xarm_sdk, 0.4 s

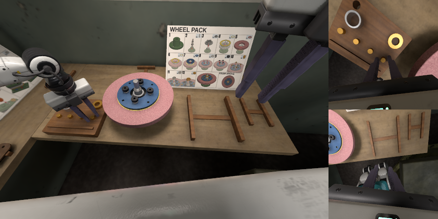R 300 -210 303, 0 0 -100, -42 -91 0, 35. L 452 285 49, 0 0 -100, 59 -81 0, 30. Base. Head -5 54. Camera 143 -7 485, 58 -6 -81, -9 -100 0
right.set_servo_cartesian([300.0, -210.5, 302.8, -180.0, -0.1, -24.6])
right.set_gripper_position(233)
left.set_servo_cartesian([451.7, 285.4, 48.6, -180.0, 0.0, 35.9])
left.set_gripper_position(200)
base.move(0.0, 0.0, 0.0)
head.move(-5.4, 54.0)

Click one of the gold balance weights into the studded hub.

right.set_servo_cartesian([299.8, -210.6, 302.8, -180.0, -0.1, -24.6])
left.set_servo_cartesian([451.7, 285.0, 45.2, -180.3, -0.5, 35.9])
left.set_gripper_position(1)
base.move(0.1, 0.0, 0.0)
head.move(-5.5, 54.1)
